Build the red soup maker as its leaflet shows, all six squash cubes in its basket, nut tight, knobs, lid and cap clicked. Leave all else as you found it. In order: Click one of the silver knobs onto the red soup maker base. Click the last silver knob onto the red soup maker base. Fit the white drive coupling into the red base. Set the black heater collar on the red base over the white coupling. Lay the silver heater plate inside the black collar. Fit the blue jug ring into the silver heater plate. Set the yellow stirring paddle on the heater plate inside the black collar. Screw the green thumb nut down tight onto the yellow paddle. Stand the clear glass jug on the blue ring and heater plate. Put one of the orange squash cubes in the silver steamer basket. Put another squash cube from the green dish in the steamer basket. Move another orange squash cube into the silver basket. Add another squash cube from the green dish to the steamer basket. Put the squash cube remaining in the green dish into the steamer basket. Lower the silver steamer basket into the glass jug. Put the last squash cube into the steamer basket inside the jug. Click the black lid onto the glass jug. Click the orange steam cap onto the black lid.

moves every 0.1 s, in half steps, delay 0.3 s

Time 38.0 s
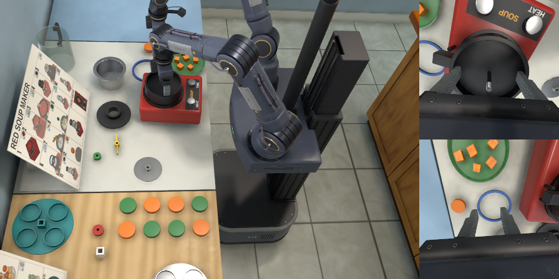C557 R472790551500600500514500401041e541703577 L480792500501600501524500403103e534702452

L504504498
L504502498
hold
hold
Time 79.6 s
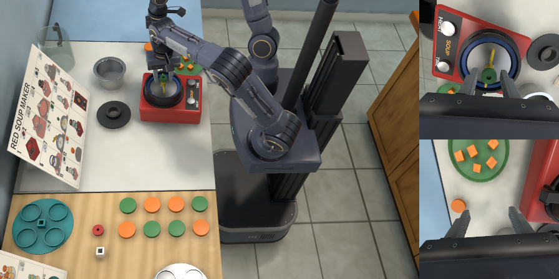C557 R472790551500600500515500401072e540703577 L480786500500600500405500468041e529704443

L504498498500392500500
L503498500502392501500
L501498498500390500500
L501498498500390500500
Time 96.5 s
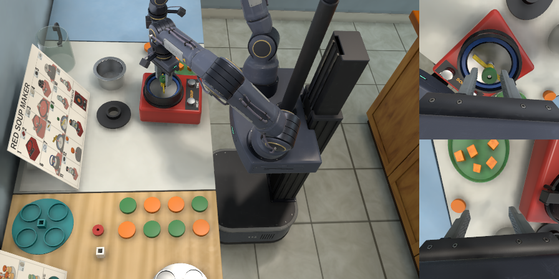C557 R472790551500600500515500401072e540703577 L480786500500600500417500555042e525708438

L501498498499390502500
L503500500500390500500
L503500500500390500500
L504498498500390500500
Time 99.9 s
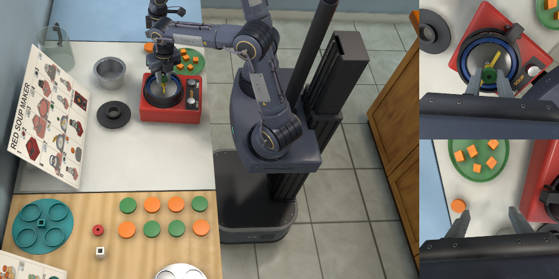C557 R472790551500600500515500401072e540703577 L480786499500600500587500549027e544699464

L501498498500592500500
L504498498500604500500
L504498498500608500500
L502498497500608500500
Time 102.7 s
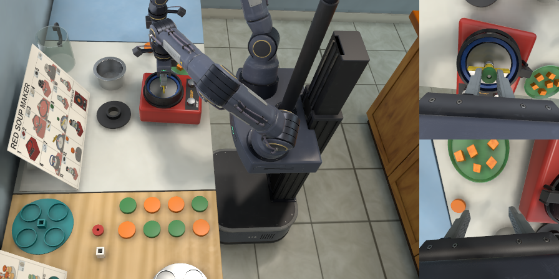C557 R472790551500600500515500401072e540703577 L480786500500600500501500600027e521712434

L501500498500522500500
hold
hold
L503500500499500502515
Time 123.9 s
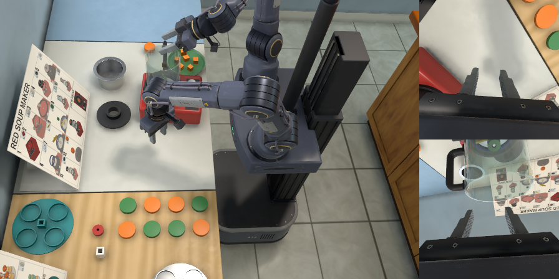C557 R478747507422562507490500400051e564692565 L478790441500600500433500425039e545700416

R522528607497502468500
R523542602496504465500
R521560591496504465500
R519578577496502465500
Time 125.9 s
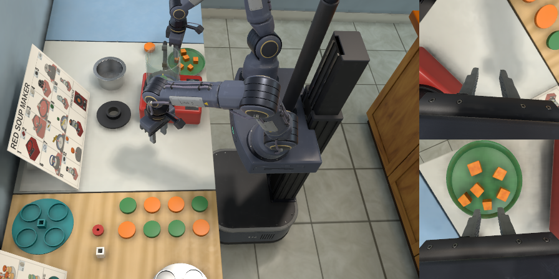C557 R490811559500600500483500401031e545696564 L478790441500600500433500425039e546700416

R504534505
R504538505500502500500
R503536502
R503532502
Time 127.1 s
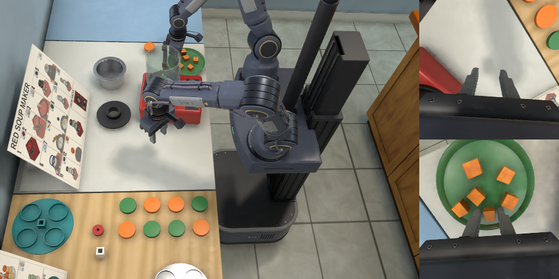C557 R490822560500600500482500402031e536700563 L478790441500600500433500425039e546700416

hold
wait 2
R501478498
R497456498
R480444490
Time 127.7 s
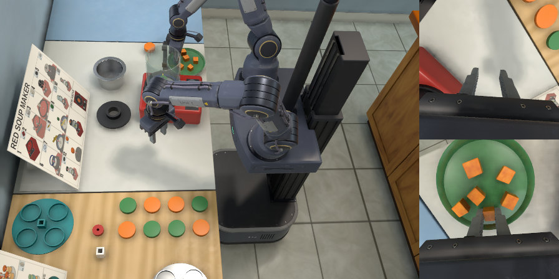C557 R490822560500600500482500402020e536700563 L478790441500600500433500425039e545700416

R458442479
R437448467
R419456461
R416466459
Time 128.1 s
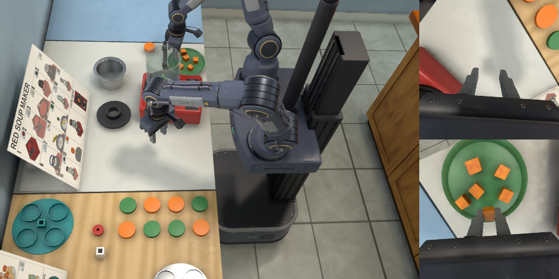C557 R487813559500600500482500402020e541697563 L479790441500600500433500425039e545700416

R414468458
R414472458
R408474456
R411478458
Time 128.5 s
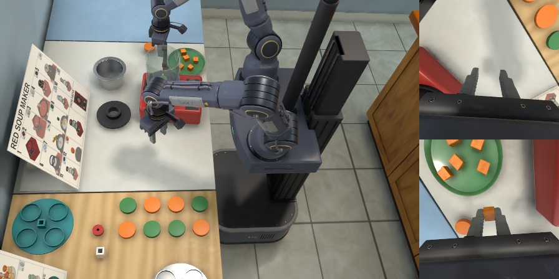C557 R472805552501600500482500402020e534699559 L478790441500600500433500425039e545700416

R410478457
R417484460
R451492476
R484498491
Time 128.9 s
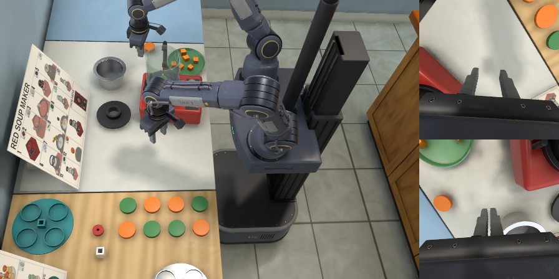C557 R453800542501600500482500402000e522706552 L478790441500600500433500425039e546699416

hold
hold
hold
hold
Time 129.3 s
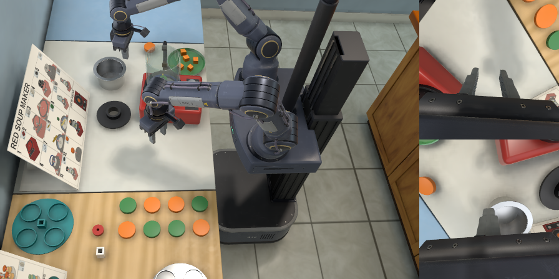C557 R441798537501600500482500402000e514712548 L478790441500600500433500425039e546699415

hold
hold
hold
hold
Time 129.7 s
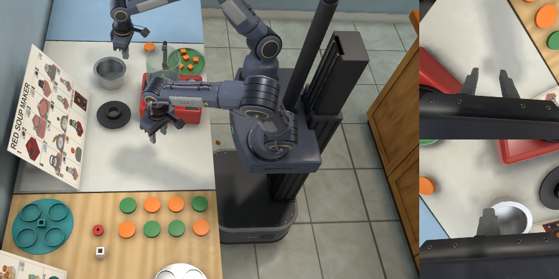C557 R441798537500600500482500402000e514712548 L478790441500600500433500425039e546699415

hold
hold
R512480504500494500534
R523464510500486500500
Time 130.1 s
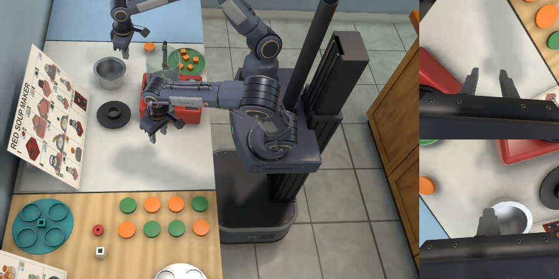C557 R442798537500600500482500402000e514712548 L478790441500600500433500425039e546699415

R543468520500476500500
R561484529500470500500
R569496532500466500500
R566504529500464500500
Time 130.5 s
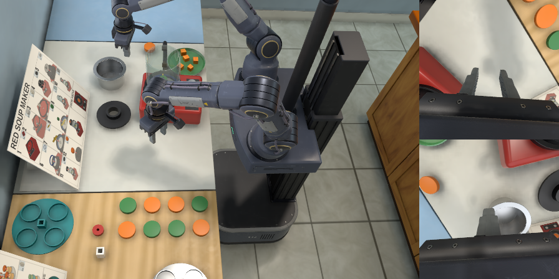C557 R444794538500600500486500401000e517710549 L478790441500600500433500425039e546699415

R563510530500462500500
R561512529500462500500
R561516529500462500500
R561522529500464500500
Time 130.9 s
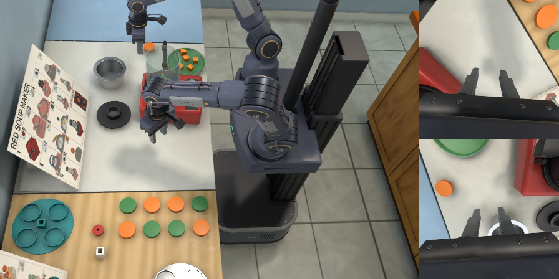C557 R456793544500600500511500401034e528703556 L478790441500600500433500425039e546699415

R558532526500466500500
R555540524500468500500
R541542518500476500500
R521534508500486500500
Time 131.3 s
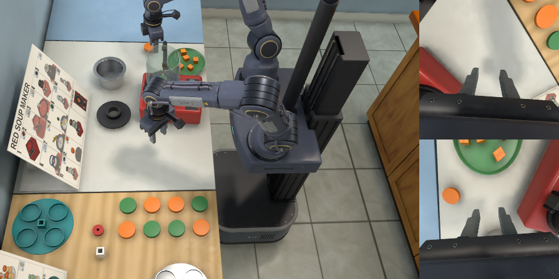C557 R471798551499600500540500409034e538699563 L478790441500600500433500425039e546700416

R509520502501492498500
R504506501
hold
R502498501
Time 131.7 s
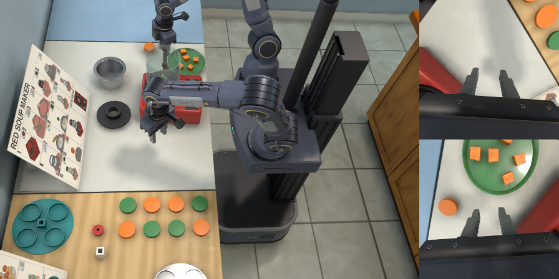C557 R477805554499600500554500416034e539699565 L478790441500600500433500425039e545700416

R501496498499500502500
R496484489498488503500
R488474479496472505500
R476482459492452507500
R468500443488434509500
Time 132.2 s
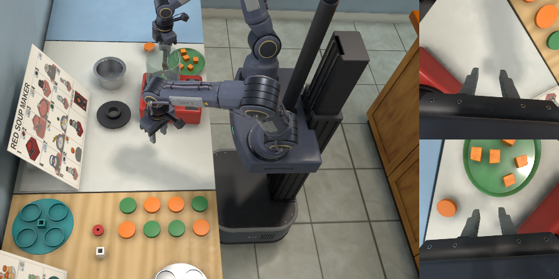C557 R477806554500600500555500417034e539699565 L478790441500600500433500425039e546700416

R464518435487424510500
R467530440486426509500
R478534459488444506500
R490534477490464503500
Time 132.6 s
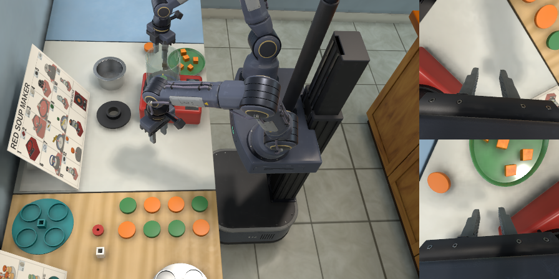C557 R472804544496600492584499446034e535701566 L478790441500600500433500425039e545700416

R497520490495484504500
hold
hold
R502498501500500500500
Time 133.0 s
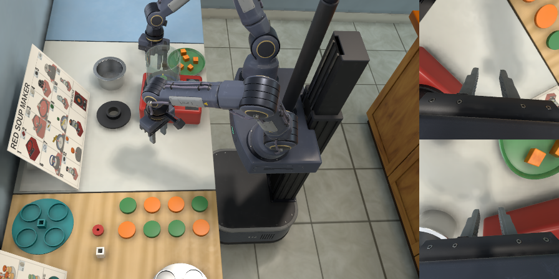C557 R467811536497599483598499479034e528706568 L478790441500600500433500425039e546699416

hold
hold
R511478508503494500500
R523458520504488498500
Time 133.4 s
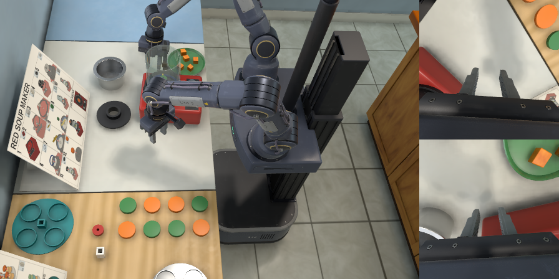C557 R467811536496598483598500480034e528706568 L478790441500600500433500425039e546699416

R544456538506478499500
R561466556508468499500
R566480562510464500500
R566492562510464500500
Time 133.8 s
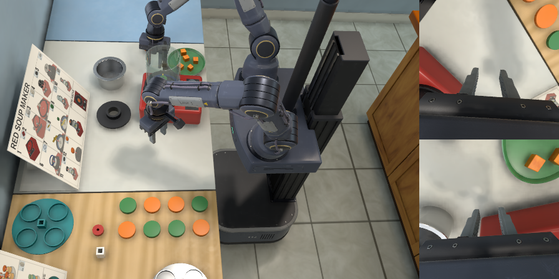C557 R469807538498599484599500484034e532704569 L478790441500600500433500425039e546699416

R566500562510462500500
R565504564512462501500
R563516563510466503500
R563528560509468502500
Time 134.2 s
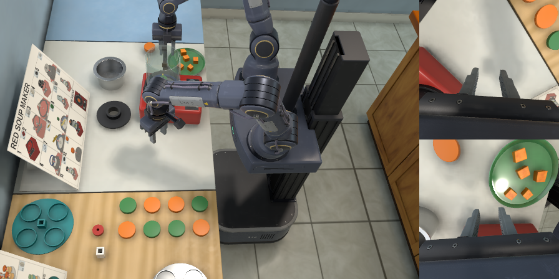C557 R482803551500600490600500509034e544699573 L478790441500600500433500425039e546700416

R543534540507476500500
R522534521504486501500
R510524507502494501500
hold
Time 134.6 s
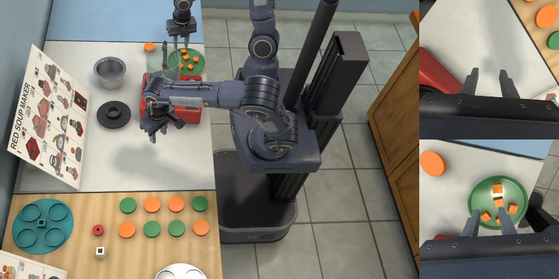C557 R495806564500600498594500534034e554697574 L478790441500600500433500425039e545700416

hold
hold
R496512512500510500500
R493526522500518500500
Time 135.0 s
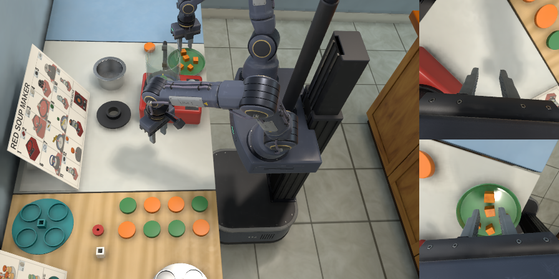C557 R498811567500600499591500541034e553698575 L478790441500600500433500425039e545700416

R494536521500516500500
R498538513502510501500
R501536506
R503528500500502500500
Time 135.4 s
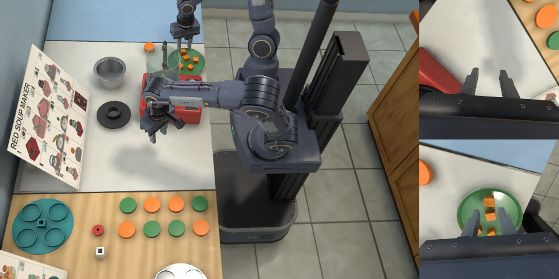C557 R497815570500600499594500533034e549699576 L478790441500600500433500425039e545700416

R503516500
hold
hold
R501498498500500500466
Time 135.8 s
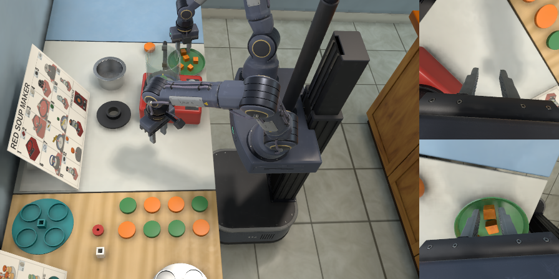C557 R497822571500600500595500530034e544702578 L478790441500600500433500425039e545700416

R501498498
hold
hold
hold
hold
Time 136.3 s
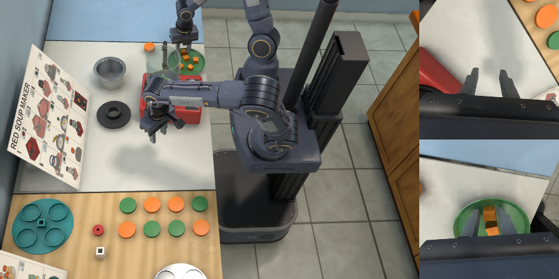C557 R496822571500600500595500530032e544702578 L478790441500600500433500425039e545700416

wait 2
R501476498
R495452496500502500500
R472440484500506500500
R448442469500510500500
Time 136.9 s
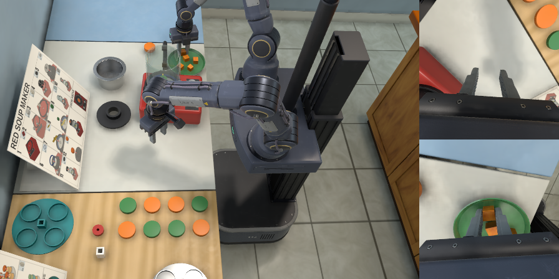C557 R496822571500600500595500530023e544702578 L478790441500600500433500425039e545700416

R426450455500514500500
R413458447500518500500
R408466446500520500500
R407470445500522500500
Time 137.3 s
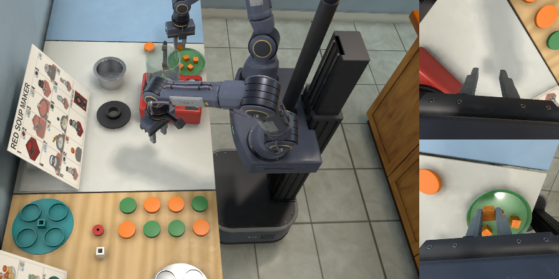C557 R489810567500600500597500525023e546700575 L478790441500600500433500425039e545700416

R405472443500522500500
R407476445502522501500
R405478443500524503500
R405480443499524502500
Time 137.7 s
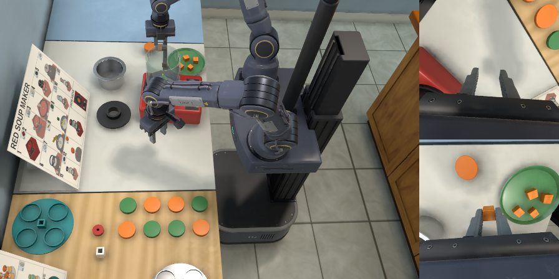C557 R471804556501600500599499511023e535703571 L478790441500600500433500425039e545700416

R407484445499522502500
R405488443502520501500
R408496446502516501500
R413506449499514502500
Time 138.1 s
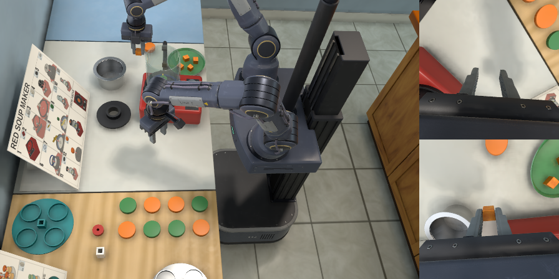C557 R448798542501600500600499492023e516713561 L478790441500600500433500425039e546699416

R438518466499510502500
R464524478500506503500
R486516492500504503500
hold
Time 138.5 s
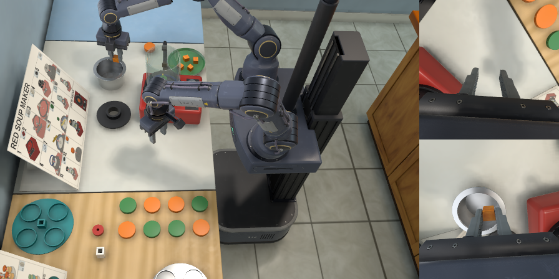C557 R429799531501600500598499480023e502727549 L478790441500600500433500425039e546699415

hold
hold
hold
hold
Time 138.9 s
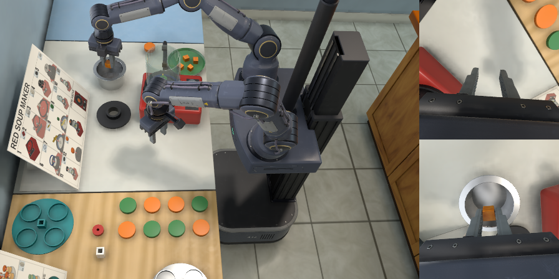C557 R426802529500600500598500478023e501729548 L478790441500600500433500425039e546699415

R502516501
R503536502
R504558501
R503564500
R503562500
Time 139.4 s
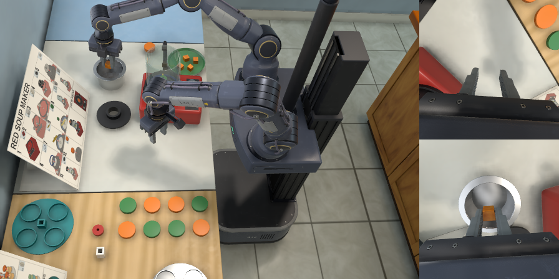C557 R425804529500600500598500478023e501729548 L478790441500600500433500425039e546699415

R502550501
R502536501
R503526500
R503512500
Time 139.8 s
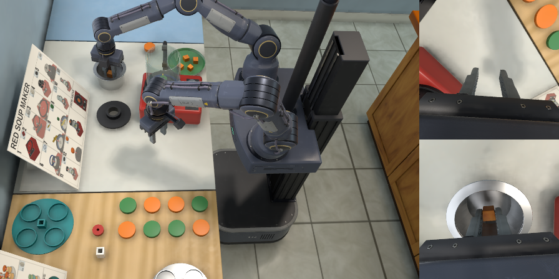C557 R426817529500600500598500478023e498734548 L478790441500600500433500425039e546699415

hold
hold
hold
hold
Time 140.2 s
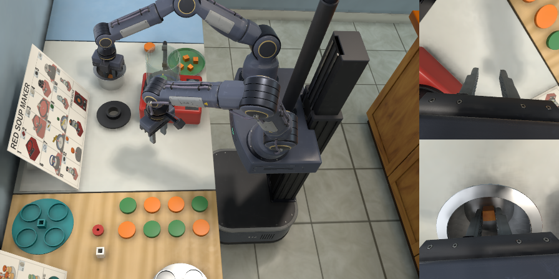C557 R426822529500600500598500478023e497736549 L478790441500600500433500425039e546699415

R503498500500500500510
R503498500500500500507
hold
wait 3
R502486501
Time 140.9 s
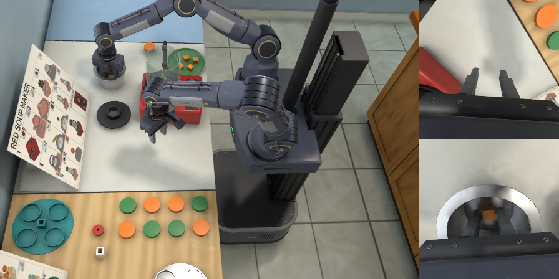C557 R426822529500600500598500478033e497736549 L478790441500600500433500425039e546699415

R502464501
R501442498
R501430498
R506430502
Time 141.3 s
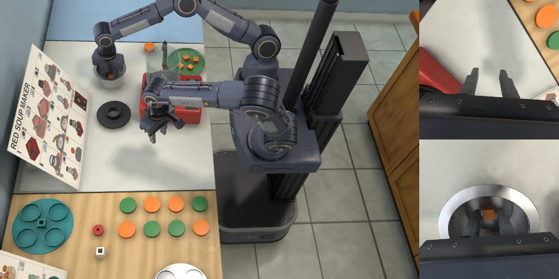C557 R426821529500600500598500478030e497736549 L478790441500600500433500425039e546699415

R515436506500504500500
R535446516500510500500
R564462528500516500500
R587474538500524500500
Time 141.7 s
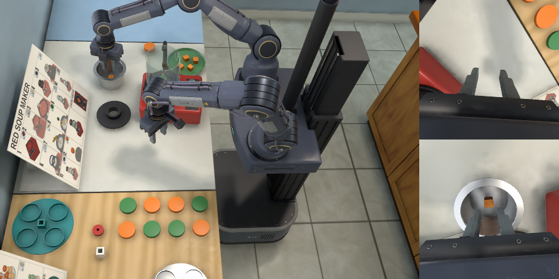C557 R427805530500600500597500477030e501728549 L478790441500600500433500425039e546699415

R598486543500530500500
R599494545500532500500
R600500543500534497500
R599502542500536497500
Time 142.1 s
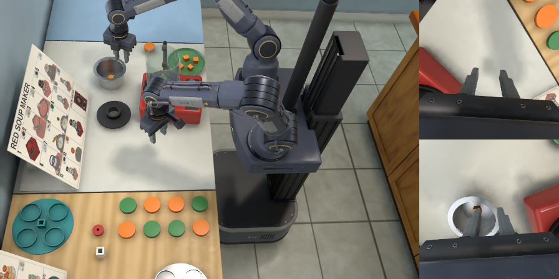C557 R440799536499600500593501464030e511717555 L478790441500600500433500425039e546699415

R598504543500538500500
R596506542500536500500
R597508541500536497500
R600512543500536497500
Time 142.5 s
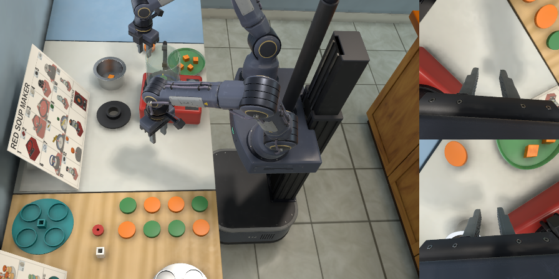C557 R461800545500600500581500441030e527705562 L478790441500600500433500425039e546700415

R598514543500534500500
R594520541500530500500
R587528538501526498500
R570534530501520498500
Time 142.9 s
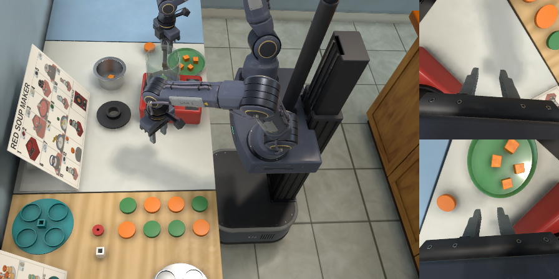C557 R482802555500600500562500421030e543698567 L478790441500600500433500425039e545700416

R544534518500512500500
R523526510500506500500
hold
hold
